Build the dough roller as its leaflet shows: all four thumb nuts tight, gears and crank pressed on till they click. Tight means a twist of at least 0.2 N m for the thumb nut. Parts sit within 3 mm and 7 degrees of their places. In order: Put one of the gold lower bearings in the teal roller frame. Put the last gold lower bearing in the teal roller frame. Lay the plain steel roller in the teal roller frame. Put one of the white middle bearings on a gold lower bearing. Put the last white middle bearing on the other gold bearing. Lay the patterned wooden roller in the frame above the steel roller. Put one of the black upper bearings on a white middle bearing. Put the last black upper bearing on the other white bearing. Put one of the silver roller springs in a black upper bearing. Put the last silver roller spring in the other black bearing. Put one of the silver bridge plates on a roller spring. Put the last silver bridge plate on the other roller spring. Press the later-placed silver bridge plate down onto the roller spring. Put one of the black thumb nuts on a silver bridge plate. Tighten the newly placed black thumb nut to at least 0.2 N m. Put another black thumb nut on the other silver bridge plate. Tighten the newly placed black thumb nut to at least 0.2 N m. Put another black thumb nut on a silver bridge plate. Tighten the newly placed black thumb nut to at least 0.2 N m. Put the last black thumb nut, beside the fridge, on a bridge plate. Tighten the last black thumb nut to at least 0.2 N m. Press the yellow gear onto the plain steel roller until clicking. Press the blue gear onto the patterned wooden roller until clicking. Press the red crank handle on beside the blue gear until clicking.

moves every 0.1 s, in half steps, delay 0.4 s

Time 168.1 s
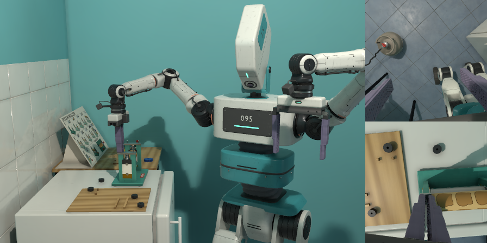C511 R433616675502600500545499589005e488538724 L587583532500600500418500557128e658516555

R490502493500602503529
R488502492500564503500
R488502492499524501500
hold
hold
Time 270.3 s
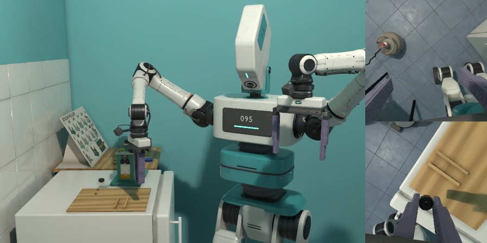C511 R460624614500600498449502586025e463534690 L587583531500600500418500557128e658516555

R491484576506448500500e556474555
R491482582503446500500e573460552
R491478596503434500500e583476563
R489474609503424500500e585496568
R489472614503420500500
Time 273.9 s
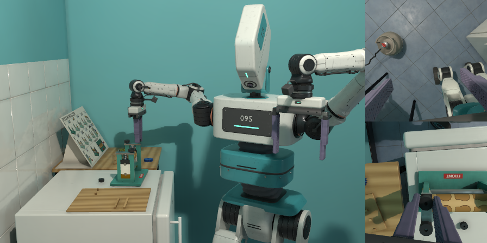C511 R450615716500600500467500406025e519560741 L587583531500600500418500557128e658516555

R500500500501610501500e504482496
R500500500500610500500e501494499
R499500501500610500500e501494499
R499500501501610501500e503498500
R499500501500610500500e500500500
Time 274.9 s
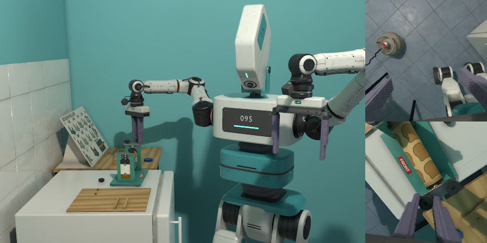C511 R449615716500600500445500583025e520552740 L587583531500600500418500557128e658516555

R500500503501610501500e503500500
R501500501501612501500e503502500
R501500501501612501500e500502500
R501500501501610501500e501504501
R501500501501610501500e501502501
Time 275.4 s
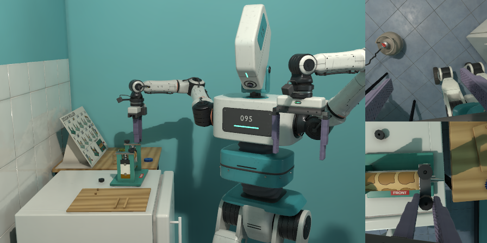C511 R449615716500600500545500589025e520552740 L587583531500600500418500557128e658516555

R501500501501610501500e500500500
R501500501501610501500e500502500
R501500501501610501500e500502500
R500500500501610501500e500500500
R500500500500604500514e500498500
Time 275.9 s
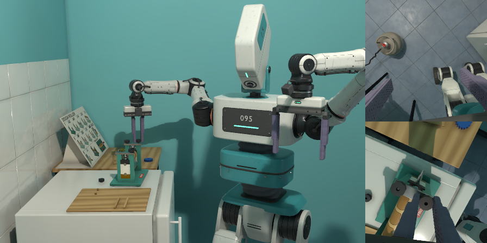C511 R450615716500600501600500504025e521553740 L587583531500600500418500557128e658516555

R500500500500564500509
R500500500501522501500
hold
hold
hold
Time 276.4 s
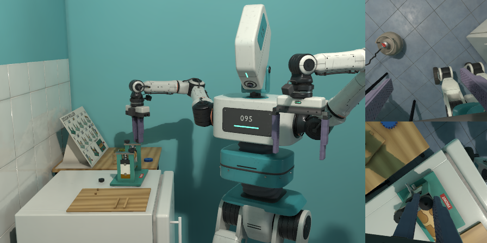C511 R450615716500600500564500424025e520553740 L587583531500600500418500557128e658516555

hold
hold
R500500500500452500500e498516504
R500500500500404500500
R500502500500388500500e497528506
R500500500500386500500
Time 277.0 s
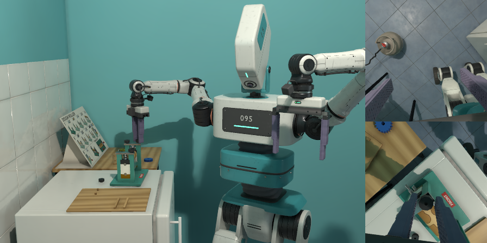C511 R450615716500600501563501423034e521552740 L587583531500600500418500557128e658516555

R499500499500386500500e496524504
R500500500500388500500
R500500500500388500500e491524503
R500500500500386500500
R500500500501386501500
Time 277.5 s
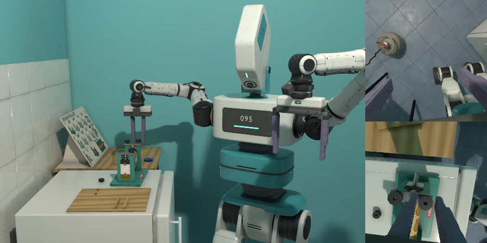C511 R450615716499600500600501502034e520558741 L587583531500600500418500557128e658516555

R500500500501386501500e493522501
R500500500500388500500
R499502499500388500500
R500500500500386500500e496516501
R500500500500386500500
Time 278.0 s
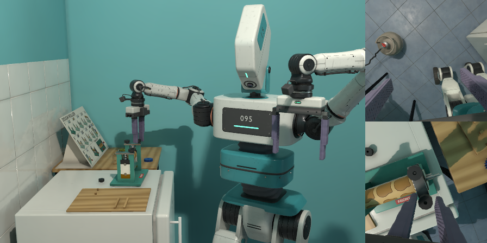C511 R450615716499600500545501589034e519564742 L587583531500600500418500557128e658516555

R500500500500388500500e492516500
R500500500500388500500e503492500
R500500500500386500500
R500500500500386500500
R500500500500386500500
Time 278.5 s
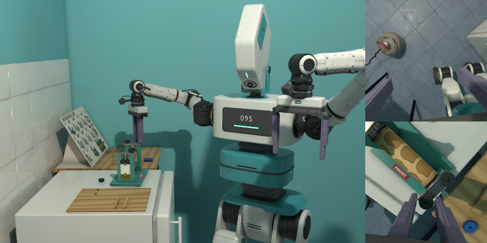C511 R450615716500600499433501575034e517570742 L587583531500600500418500557128e658516555

R500500500501386501500e503496500
R500500500501386501500
R500500500500388500500
R500500500500388500500
R500500500501386499500
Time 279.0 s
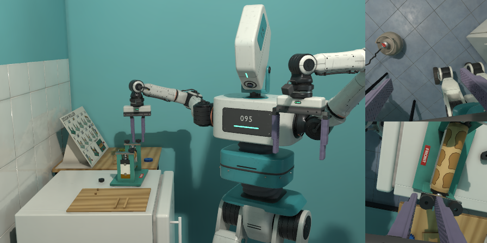C511 R450615716500600499403500475034e517568742 L587583531500600500418500557128e658516555

R500500500501386499500
R500500500500396500466e494512500
R500500500500436500500
R500502500500478500500
hold
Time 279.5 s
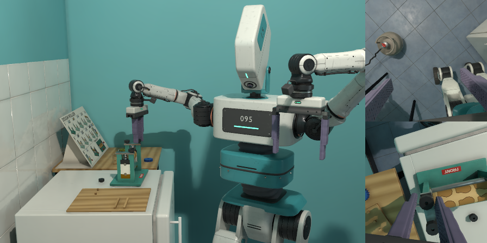C511 R450615716501600500477500403034e516569742 L587583531500600500418500557128e658516555

hold
hold
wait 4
R500500503
hold
hold
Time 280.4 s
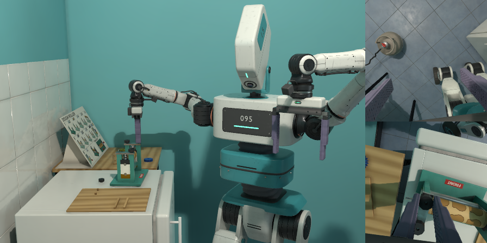C511 R450615716501600500505500400025e516570742 L587583531500600500418500557128e658516555

R500502503500548500500
R500502503500596500500e506490500
R500502503500612500500
R500502503500614500500e506490500
R500502503500614500500
R500502503500614500500e508488500
R500502503500614500500
R500502503500616500500e504486499
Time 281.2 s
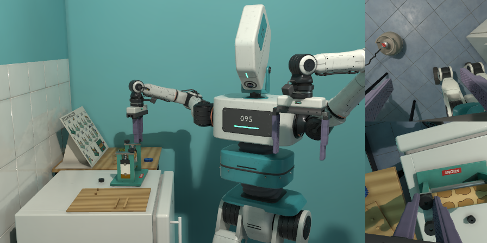C511 R450615716501600500451500413025e517568742 L587583531500600500418500557128e658516555

R500502503500616500500
R500502503501614501500
R500502503501614501500e510484499
R500502503500614500500
R500502503500614500500
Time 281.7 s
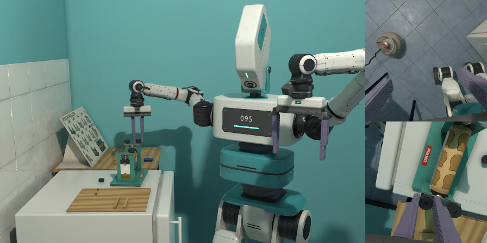C511 R450615716500600499401500514025e518563742 L587583531500600500418500557128e658516555

R500502503501616501500e507476496
R500502503501616501500
R500502503500614500500e507478496
R500502503500614500500e503486497
R500502503500614500500e501494499
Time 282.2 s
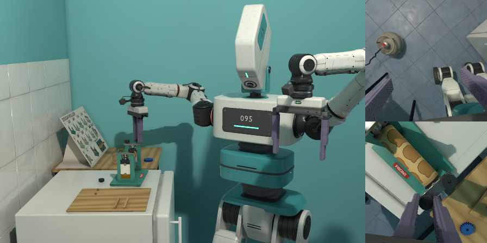C511 R450615716499600499455500589025e520559741 L587583531500600500418500557128e658516555

R500502503500614500500e501496499
R500502503500614500500e501496499
R500502503500614500500e500498500
R500502503500612500500e500496500
R500502503500612500500e501494499
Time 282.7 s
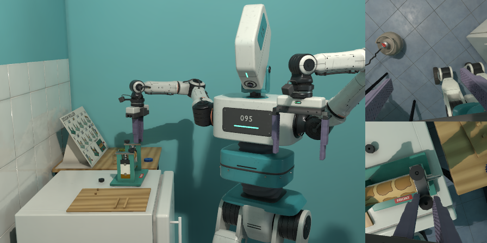C511 R450615716499600500567500574025e521554740 L587583531500600500418500557128e658516555

R500502503500614500500e501496499
R500502503500614500500e503498500
R500502503500606500515e500498500
R500502503500566500509
hold
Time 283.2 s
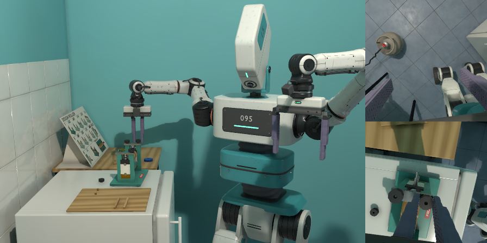C511 R450615716500600501597500476025e521553740 L587583531500600500418500557128e658516555

hold
hold
hold
hold
hold
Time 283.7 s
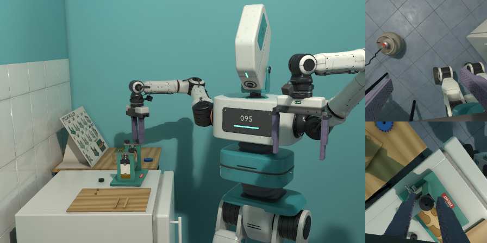C511 R450615716501600501565500424040e521552740 L587583531500600500418500557128e658516555

R500500500500452500500
R500500500500404500500e497524506
R500500500500388500500
R500500500501388501500e497528506
R499500499501386501500
R499500499500386500500e496524504
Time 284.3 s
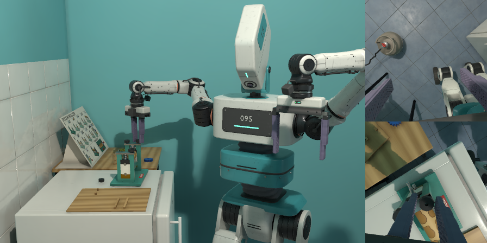C511 R450615716500600501582500443034e521553740 L587583531500600500418500557128e658516555

R500500500501388499500
R500500500501388499500e494520503
R500500500500386500500
R500500500500386500500e497522503
R500500500500388500500
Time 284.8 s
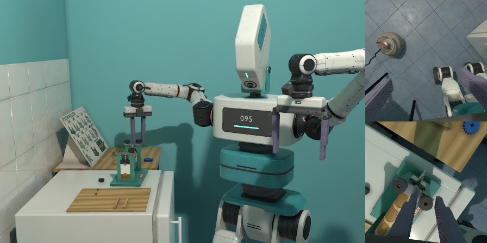C511 R449615716499600501584500555034e519561742 L587583531500600500418500557128e658516555

R499500499500388500500
R500500500500386500500e496520501
R500500500501386501500
R500500500500386500500
R500500500501386499500e496514501
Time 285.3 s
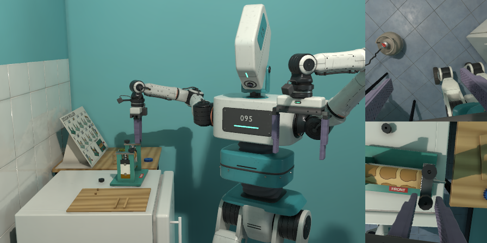C511 R449615716499600500501500600034e519565742 L587583531500600500418500557128e658516555

R500500500500388500500e497504500
R500500500500388500500e506486500
R501500499501386499500
R501500499501386499500
R500500500500388500500e494512500
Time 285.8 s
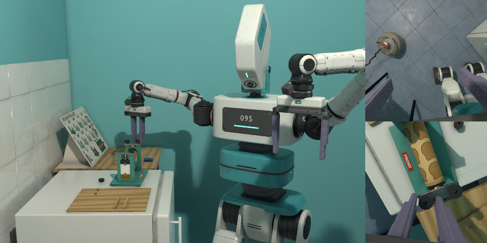C511 R449615716499600499407500537034e517569742 L587583531500600500418500557128e658516555

R499500501500388500500e500498500
R500500500500386500500
R500500500500386500500
R500500500500386500500
R500500500501394499466
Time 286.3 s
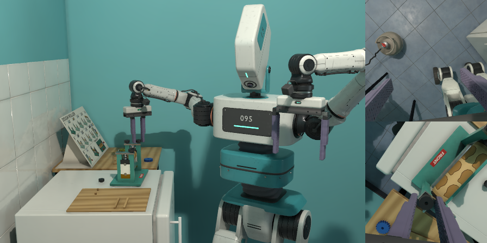C511 R450615716500600499417500444034e517569742 L587583531500600500418500557128e658516555

R500500500503436500500
R500500500501478501500
hold
hold
hold
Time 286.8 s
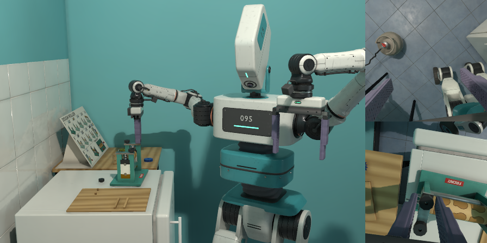C511 R450615716501600501506501400033e516569742 L587583531500600500418500557128e658516555

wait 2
R500500500500550500500e500498500
R500500500499598499500
R500500500499612499500e503490500
R500500500500612500500
R500500500500614500500
R500500500500614500500e508488500
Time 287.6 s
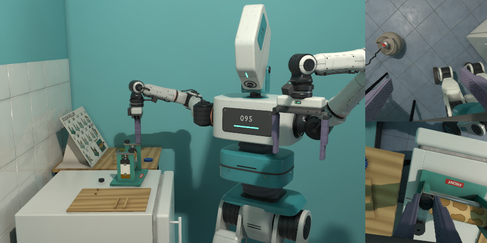C511 R450615716500600501482501402025e517568742 L587583531500600500418500557128e658516555

R499500501500612500500
R499500501500612500500
R499500501500614500500e507484499
R499500501500614500500
R499500501500614500500
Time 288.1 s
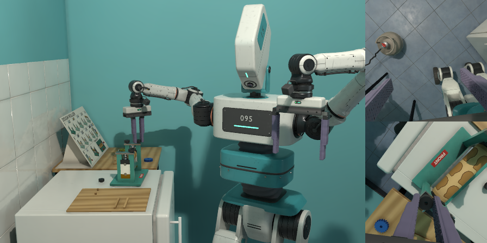C511 R450615716501600500408501460025e518565742 L587583531500600500418500557128e658516555

R499500501500614500500e509480497
R499500501500614500500
R499500501500614500500
R499500501500614500500e504480496
R499500501500612500500e501494499
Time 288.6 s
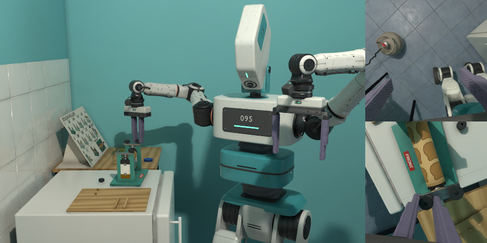C511 R450615716500600499429501570025e520558741 L587583531500600500418500557128e658516555

R499500501500612500500e500500500
R499500501500614500500e500500500
R500500503500614500500e500500500
R500500503500614500500e500500500
R500500503500614500500e500498500
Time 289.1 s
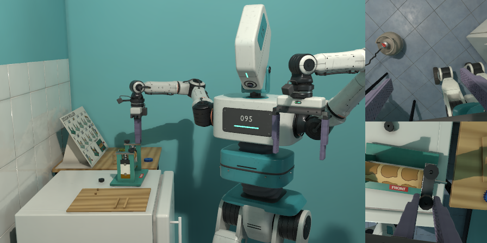C511 R450615716499600499519501598025e521554740 L587583531500600500418500557128e658516555

R499500501500614500500e499496499
R499500501500614500500e499496499
R500500503500614500500e499496499
R501500501499614499500e499494499
R501500501499606499515e499494499
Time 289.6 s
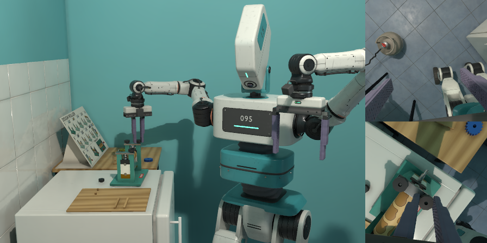C511 R450615716499600500598501518025e521554740 L587583531500600500418500557128e658516555

R501500501500564500509
R501500501500522500500
hold
R500500500
hold
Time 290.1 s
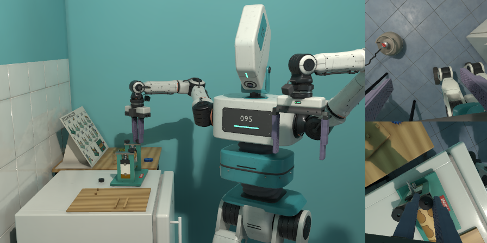C511 R450615716500600501567501426025e521552740 L587583531500600500418500557128e658516555

hold
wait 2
R499500499500452500500e496516504
R499500499500404500500
R500500500500388500500e494528505
R500500500500386500500
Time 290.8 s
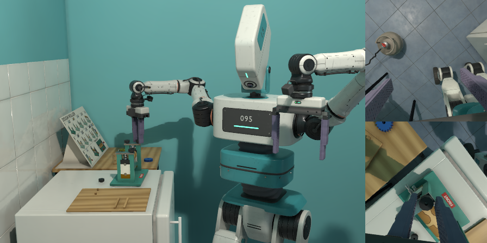C511 R450615716500600501564501424034e521552740 L587583531500600500418500557128e658516555

R500500500500386500500e496524504
R500500500500386500500
R500500500500388500500e496526504
R500500500500388500500
R500500500500386500500
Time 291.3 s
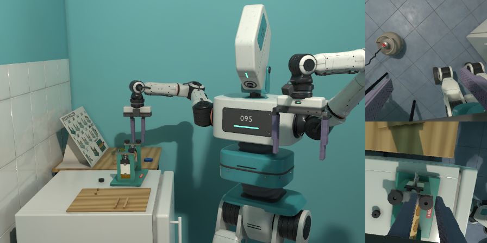C511 R450615716499600500599501514034e520559741 L587583531500600500418500557128e658516555

R500500500500386500500e497520503
R499500499500388500500
R499500499500388500500e493518501
R500500500500386500500
R500500500499386501500e499518501
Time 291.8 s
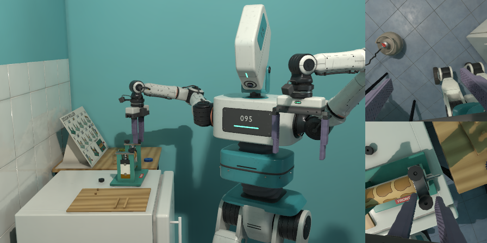C511 R450615716500600499533501594034e519565742 L587583531500600500418500557128e658516555

R501500501499386501500
R500500500500386500500
R500500500500388500500e503488500
R500500500500388500500
R500500500500386500500
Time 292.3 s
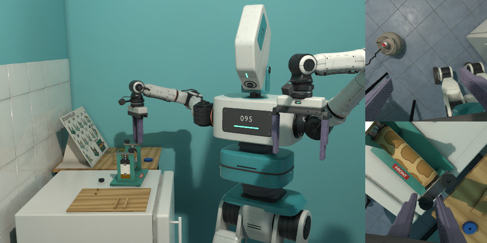C511 R450615716500600499440501580034e517568742 L587583531500600500418500557128e658516555

R500500500500386500500e492514500
R500500500500388500500e500496500
R500500500500388500500
R500500500501386501500
R499500499500386500500
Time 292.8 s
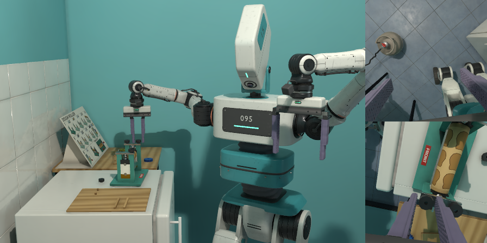C511 R450615716501600499404501474034e516569742 L587583531500600500418500557128e658516555

R500500500500386500500
R499500501500394500466e494514500
R501500501500436500500
R500500500500478500500
hold
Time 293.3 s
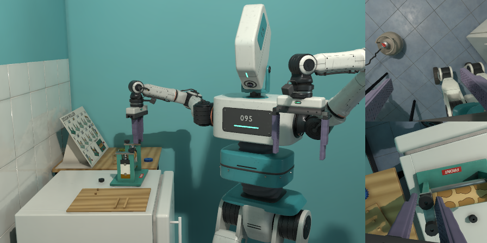C511 R449615716501600500468500405034e516568742 L587583531500600500418500557128e658516555

hold
hold
hold
hold
R500500500500550500500
R500500500500598500500
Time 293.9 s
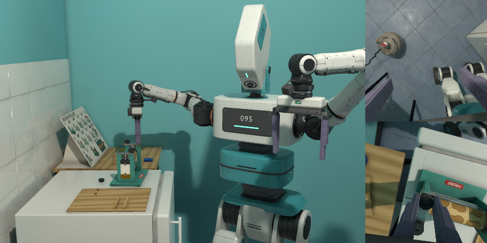C511 R449615716500600500508500400025e516570742 L587583531500600500418500557128e658516555

R500500500500612500500e506488500
R499500501500612500500
R499500501500612500500e506490500
R499500501500614500500
R499500501500614500500
R499500501500614500500e507482499
